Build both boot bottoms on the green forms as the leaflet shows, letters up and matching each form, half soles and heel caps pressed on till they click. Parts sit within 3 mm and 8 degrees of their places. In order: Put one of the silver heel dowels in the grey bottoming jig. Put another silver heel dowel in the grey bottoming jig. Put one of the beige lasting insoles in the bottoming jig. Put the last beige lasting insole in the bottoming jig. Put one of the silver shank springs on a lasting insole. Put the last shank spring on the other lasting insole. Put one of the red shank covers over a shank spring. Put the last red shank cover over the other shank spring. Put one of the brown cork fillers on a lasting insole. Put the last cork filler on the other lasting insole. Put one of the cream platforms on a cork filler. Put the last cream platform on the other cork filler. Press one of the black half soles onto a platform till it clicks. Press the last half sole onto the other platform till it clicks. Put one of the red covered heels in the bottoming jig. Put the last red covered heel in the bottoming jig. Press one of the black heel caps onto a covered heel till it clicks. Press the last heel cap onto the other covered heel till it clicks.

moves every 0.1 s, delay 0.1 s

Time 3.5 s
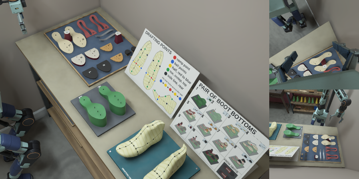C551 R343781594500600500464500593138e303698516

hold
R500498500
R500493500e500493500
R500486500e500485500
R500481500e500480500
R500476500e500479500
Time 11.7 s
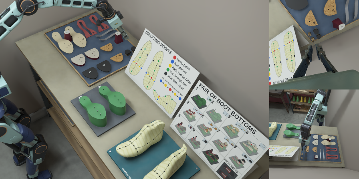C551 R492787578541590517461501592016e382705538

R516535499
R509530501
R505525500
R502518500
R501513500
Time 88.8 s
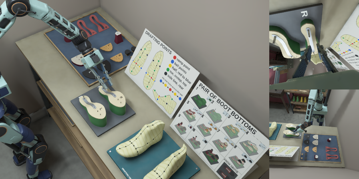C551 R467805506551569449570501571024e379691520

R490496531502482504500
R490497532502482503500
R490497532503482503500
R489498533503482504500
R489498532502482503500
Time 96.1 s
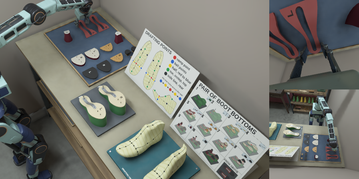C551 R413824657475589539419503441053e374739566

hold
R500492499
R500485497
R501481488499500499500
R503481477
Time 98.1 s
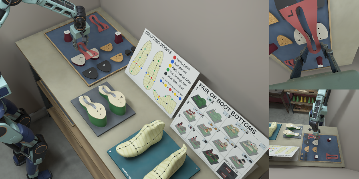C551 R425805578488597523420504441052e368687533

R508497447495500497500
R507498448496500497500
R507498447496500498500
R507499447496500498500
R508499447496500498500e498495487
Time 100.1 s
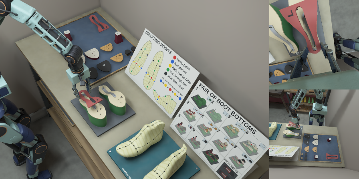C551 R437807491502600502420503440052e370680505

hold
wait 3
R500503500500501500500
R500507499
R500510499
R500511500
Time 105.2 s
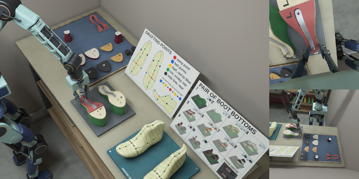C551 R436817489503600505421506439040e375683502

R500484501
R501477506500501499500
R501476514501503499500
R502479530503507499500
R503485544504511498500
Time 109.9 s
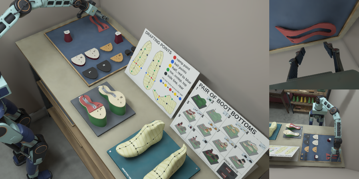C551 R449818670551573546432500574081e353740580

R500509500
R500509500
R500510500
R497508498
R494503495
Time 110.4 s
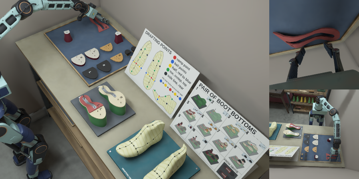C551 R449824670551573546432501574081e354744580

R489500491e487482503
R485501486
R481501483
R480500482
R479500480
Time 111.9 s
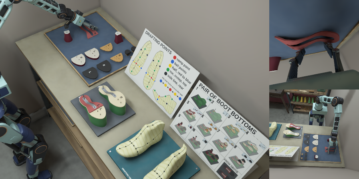C551 R430825652551572546432501574081e350714573

R500493500
R499486500499499500486
R497484500496494501500
R495486501493488501500
R496490501491486501500
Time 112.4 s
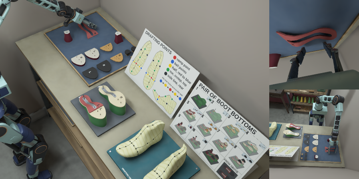C551 R429820652549574546430502571071e347711573

R495493501491485502500
R494494501492484502500
R495495501493484501500
R494497501493484501500
R494497501493484502500
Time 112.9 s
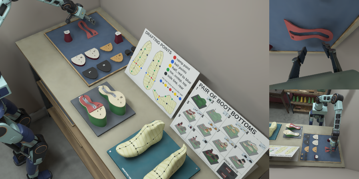C551 R427816653534582546413510547067e351709570

R495497501494484502500
R495498500495483502500
R494499501496483502500e512505496
R494498501496484502500e511506497
R494498501496483501500e513507496
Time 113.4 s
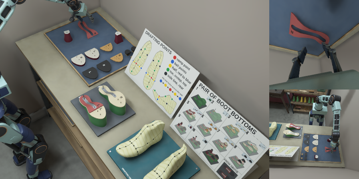C551 R423815653518588544402511517067e358710567

R495499501497483502500e514510496
R495500501498483502500
R494499502499483502500
R494499501499482502500
R494500501500482502500
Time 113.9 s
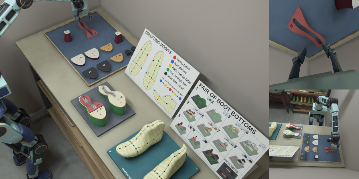C551 R420815654501591542402509485067e365715565

R494501501500483503500
R495500501501483503500
R494501501502483502500
R495502500502483502500
R495503501502485502500
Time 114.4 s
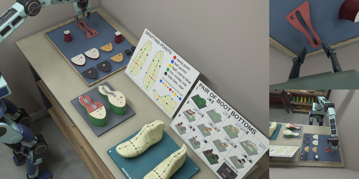C551 R417815654484590540412505454067e372725564

R497505501502489502500
R497503500501494501500
R499501500
hold
hold
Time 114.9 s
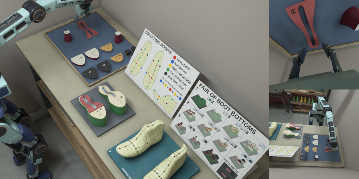C551 R415816654475589538421504439067e375734564

hold
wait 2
R500504500
R500509501
R500512501
R500512501
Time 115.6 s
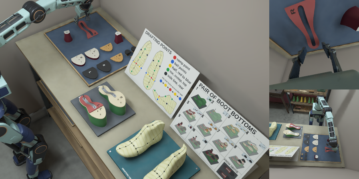C551 R415818654475589538421504439067e375735564

R500511501
R500510500
R500508500
R500505500
hold
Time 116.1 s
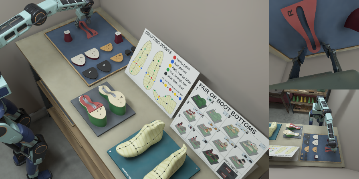C551 R415824655475589538421504439067e376739565

R500501500
R501500500501500500473
hold
R500499500500500500500
R500500500
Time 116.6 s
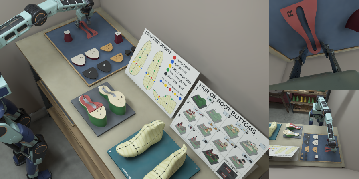C551 R416824655475589539421504439054e376739564

hold
hold
hold
hold
R500492499
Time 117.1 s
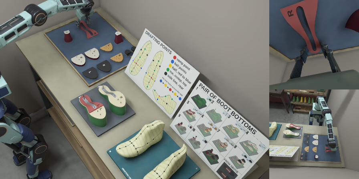C551 R415824655475589539421504439052e376740565

R501484497
R504479487499500499500
R507480476498500499500
R510481464497500499500
R513484455496500498500
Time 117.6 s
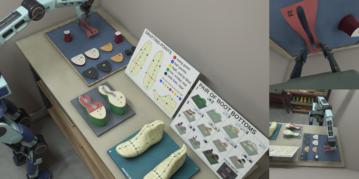C551 R418816648476590538420504440052e376729562

R515487450495500497500e498463481
R515489449495500497500e498468482
R516490448495500498500e499473481
R517491447495500498500
R516493448495499497500
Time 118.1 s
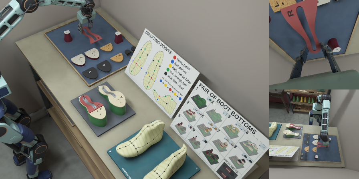C551 R426809620481593531420504440052e376709550

R516494448495500497500
R516495447495500497500
R517495447496500498500
R517495447496500498500
R516496447495500497500
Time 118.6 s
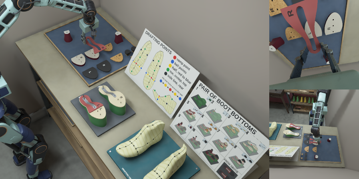C551 R436806591487596524420504440052e376698539

R516497448495500497500e499490486
R517497448495500497500e500492487
R517498448496500497500e501493485
R517498446496501497500
R516498446496501497500
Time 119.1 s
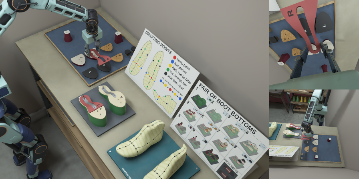C551 R445804563492598517421504439052e376693530

R516499446495500497500
R517499447495500497500
R516500447495500497500
R516501448496500497500
R516502449496500497500
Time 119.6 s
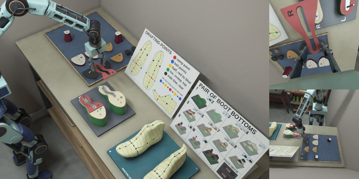C551 R454804534498600509421504439052e379691520

R514503455496501497500e506503490
R512503462497501497500e505503493
R510504470497500498500
R508505476497500498500
R505505483
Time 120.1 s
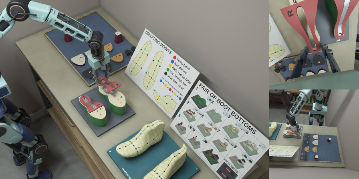C551 R460805513502600504420504439052e382692514

R503505490
hold
R500501499
hold
hold
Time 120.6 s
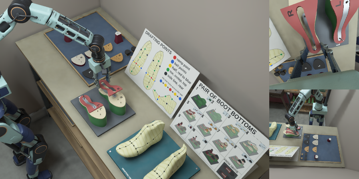C551 R461807509503600503420504440052e383693512

hold
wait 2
R501503499
R501507499500499500500
R501510500
R500511500
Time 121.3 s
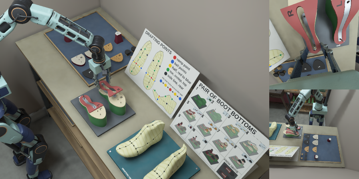C551 R462809509503600503421504439052e384694512

R500512500
R500512500
R500511500
R500510500
R500507500
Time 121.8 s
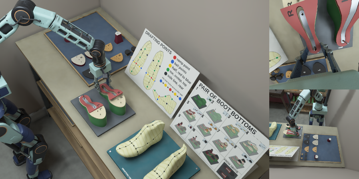C551 R462815508503600503421504439052e386697512

R500504501
R500504501
R500505500
hold
hold
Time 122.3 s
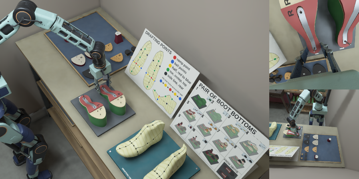C551 R462818509503600503421504439052e387698512

hold
hold
hold
R500502500500500500510
hold
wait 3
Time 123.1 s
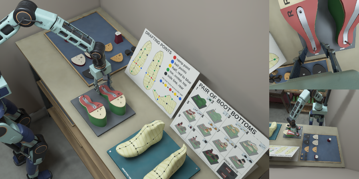C551 R462818509503600503421504439063e387699512

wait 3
R500493502500501500500
R500487506500502500500
R500486516499504500500
R499490528499507501500
R499493539500510501500
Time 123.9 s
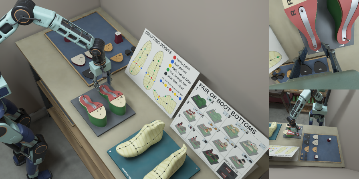C551 R462814512503600502419504442063e385697514

R499495545500511501528
R498496550500512501500
R498497553500513501500e495508531
R499498553500514501500
R499499553500514501500
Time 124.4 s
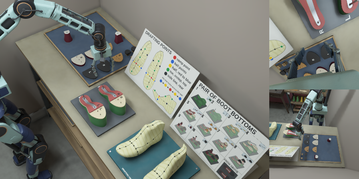C551 R461811537502600502408502460089e383699527

R499500553500513501500
R498501554500513500500
R499502553500513500500
R499502553500513501500
R499504551500513501500
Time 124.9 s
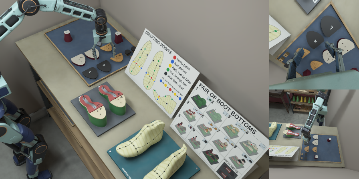C551 R460811566501600501401501485091e381707542

R499505549500513500500
R499506544500511500500
R499506538500510500500
R500507530501508500500
R500507523501506500500
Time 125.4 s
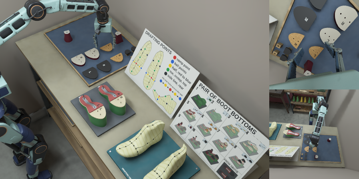C551 R459814591500600499400500507091e383724552

R500508514
R500507508500502500500
R500504503
hold
hold
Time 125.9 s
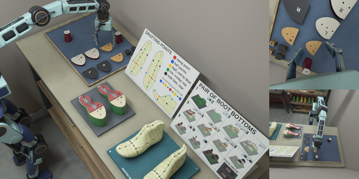C551 R459817598500600499401500514091e384733554

hold
hold
hold
hold
R501504501
R501508501
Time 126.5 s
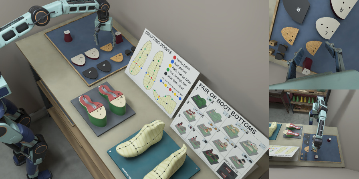C551 R459817598500600500401500514091e384733554

R501511500
R501511500501500500500
R500511500
R500510500
R500507500
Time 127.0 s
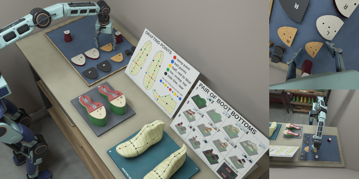C551 R459823598500600500401500514091e385736554

R500505500
hold
hold
R500500500500500500476
hold
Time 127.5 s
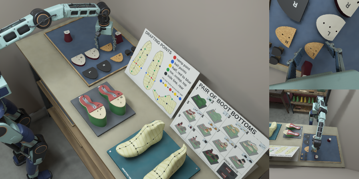C551 R459825598500600500401500514091e385737554

hold
hold
hold
hold
hold
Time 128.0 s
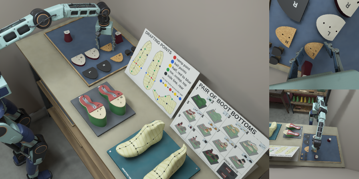C551 R459825598500600500401500514079e385737554

hold
R500493500
R500485498
R500478491
R499476482
R499476471e492463495
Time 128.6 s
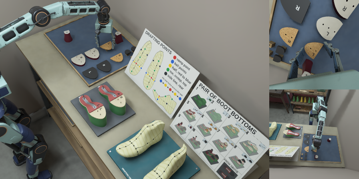C551 R459819596500600500401500514079e384732553

R500479461e491463492
R500481455
R500483450
R499486449
R499488449
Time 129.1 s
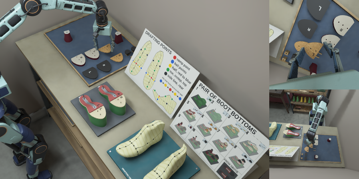C551 R459808575500600501401500514079e380711547

R499489449
R500491449
R500492448
R500493447
R499493447
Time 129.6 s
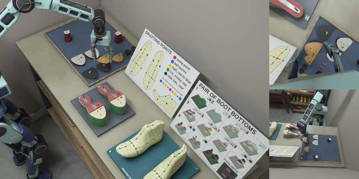C551 R459803547500600501401500514079e379699535

R499494448e500490481
R499494448
R500495448
R500496448
R499497448
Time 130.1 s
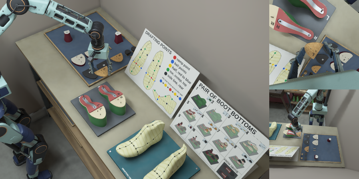C551 R459799519500600501401500514079e379693523

R500497448
R500497447
R500498446
R499498447
R500500450e506504480
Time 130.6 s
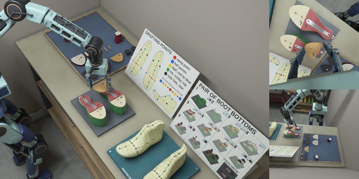C551 R459798490499600500401499514079e382691510

R500501452e507506481
R500502457e506506481
R500502463e505506482
R499504470e505506485
R500505477e504505489
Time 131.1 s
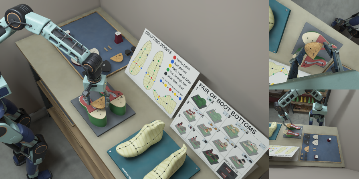C551 R459798465499600501401499514079e385694499

R500505484e503504493
R500504491
R500503496
hold
hold
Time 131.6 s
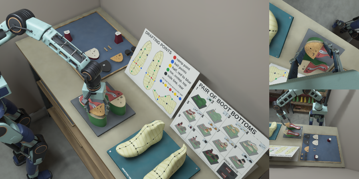C551 R459800458499600500401499514079e387697495

R500500500
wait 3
R499503500
R498506499500501500500
R499507499
R500506499
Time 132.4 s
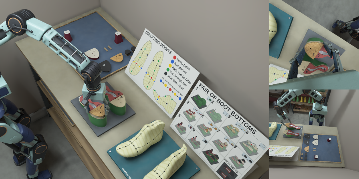C551 R458802457499600500401499514079e387697495

R500504500
R500503501
R500503501
R500504500
hold
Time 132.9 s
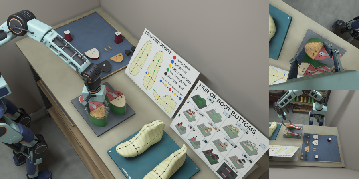C551 R458804457499600500401499515079e388698494

hold
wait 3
R500501500500500500511
hold
hold
hold
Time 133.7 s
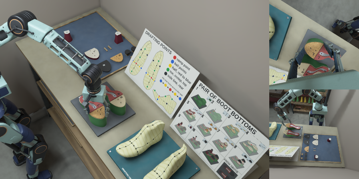C551 R458805457499600500401499515087e388698494

hold
hold
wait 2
R500494502
R501489507500501500500
R501488517500503500500
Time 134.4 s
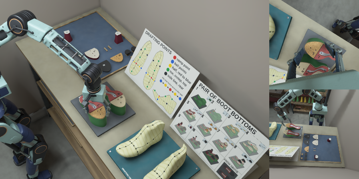C551 R458803458499600500401499515090e388698494

R502492528501505499500
R503495538501506499500
R505496545501507499500
R505497550501509499500
R505498552502509499485
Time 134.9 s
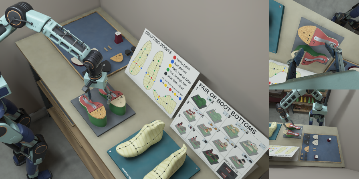C551 R460799477501600502403501526090e385693503

R506499552502509499500e495499526
R507501552502509498500e496501527
R507502552502509499500
R508502552502509499500
R509502552502510499500
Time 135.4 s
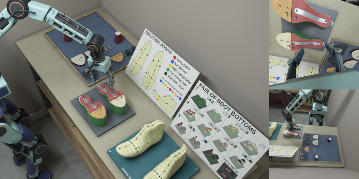C551 R463799505504600504409502542085e382693517

R509503553502510499500
R509504552502510498500
R510505551502510498500
R511505552503510499500
R512506551503509499500
